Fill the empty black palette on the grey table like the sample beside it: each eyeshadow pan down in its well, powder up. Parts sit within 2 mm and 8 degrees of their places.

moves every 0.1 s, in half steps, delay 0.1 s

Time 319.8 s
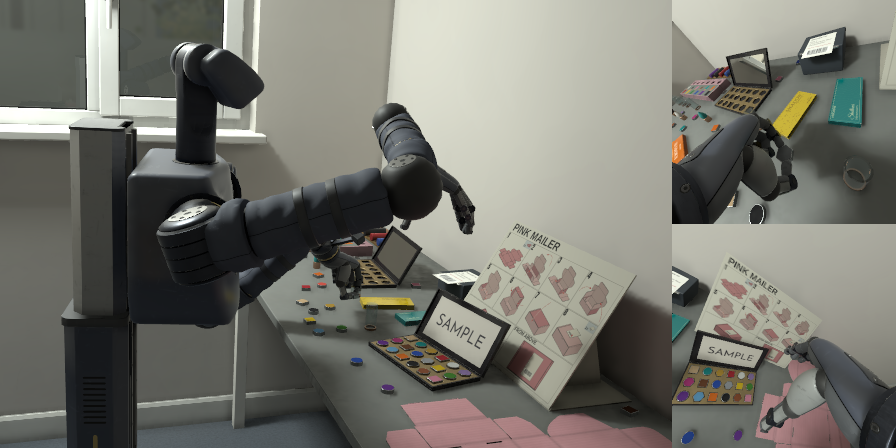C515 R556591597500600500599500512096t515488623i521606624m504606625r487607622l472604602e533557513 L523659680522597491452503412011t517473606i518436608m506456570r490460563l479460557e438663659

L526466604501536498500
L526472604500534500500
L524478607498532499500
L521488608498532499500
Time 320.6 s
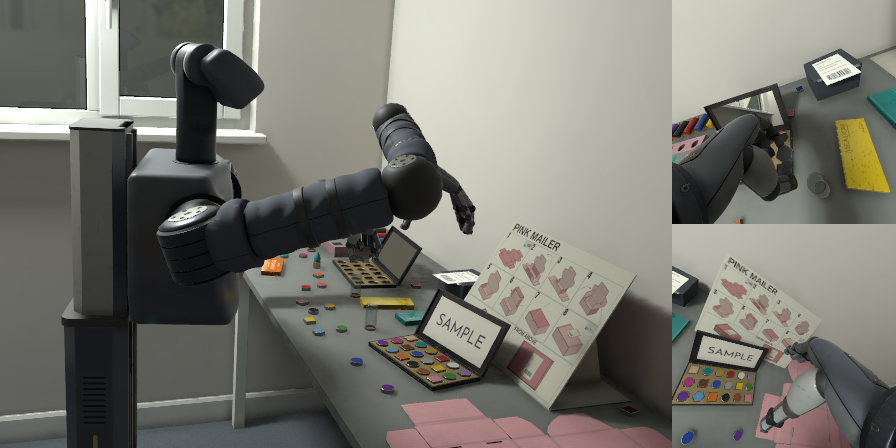C515 R556591597500600500599500512096t515488623i521606624m504606625r487607622l472604602e533557513 L533650726516597481415503447011t517473606i518436608m506456570r490460563l479460557e445645688

L510534601502532501500
L510544593502532501500
L506552566503524500500
L503558537501514498500
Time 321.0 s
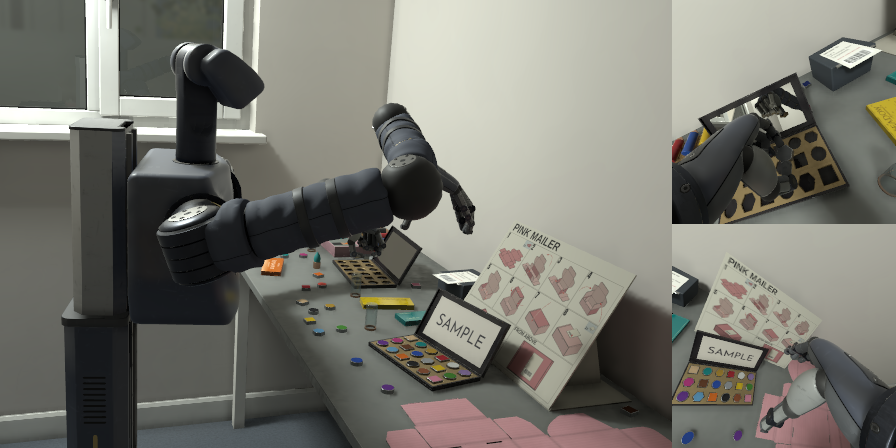C515 R556591597500600500599500512096t515488623i521606624m504606625r487607622l472604602e533557513 L535656748511597478405503469011t517473606i518436608m506456570r490460563l479460557e454631698

L502552513
L502532501
L500516497
L498506499502500501500
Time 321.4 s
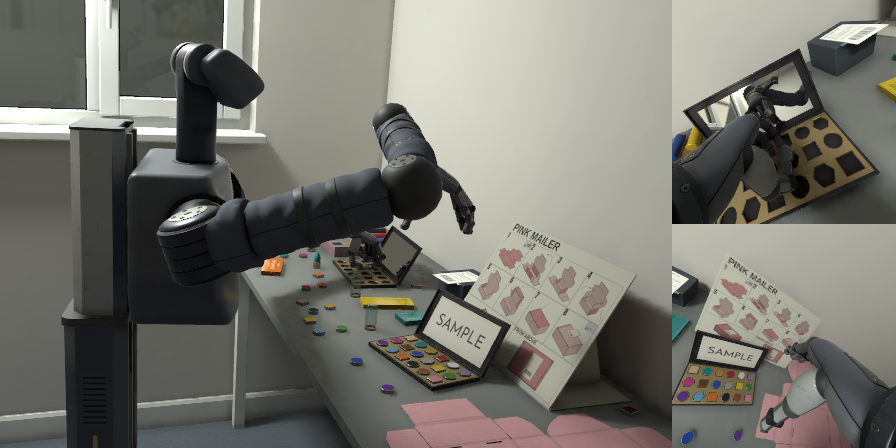C515 R556591597500600500599500512096t515488623i521606624m504606625r487607622l472604602e533557513 L536666753510597477403504475011t517473606i518436608m506456570r490460563l479460557e458629699

hold
hold
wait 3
L497502497
L494506498500498500500
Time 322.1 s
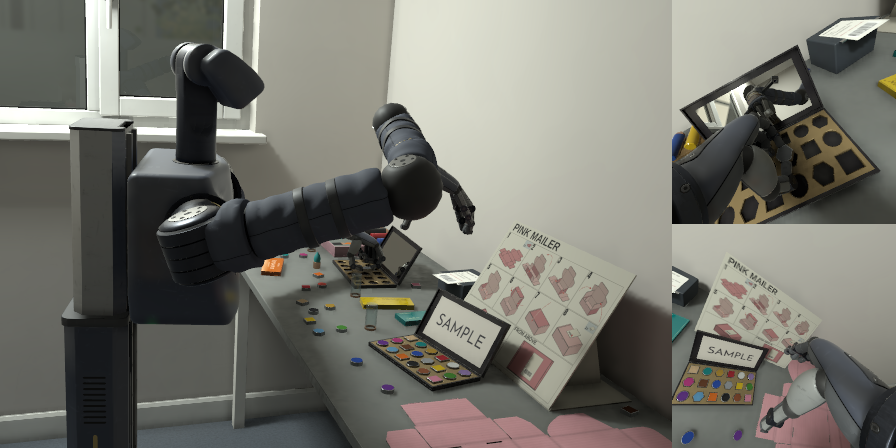C515 R556591597500600500599500512096t515488623i521606624m504606625r487607622l472604602e533557513 L535666753510597478403504475011t517473606i518436608m506456570r490460563l479460557e458629699

L496508499
L498506499
hold
hold
